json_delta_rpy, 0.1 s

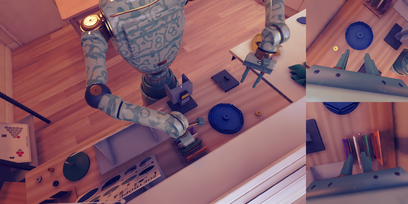R 570 -106 858, 1 23 -97, 100 1 1, 24. L 516 254 935, 18 -39 -90, -90 -43 0, 42. Base. Camera 777 -241 1609, -52 10 -85, 45 88 -17

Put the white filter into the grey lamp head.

{"right": {"position": {"x": 0.3, "y": 2.7, "z": -7.0}, "grip": 0.20}}
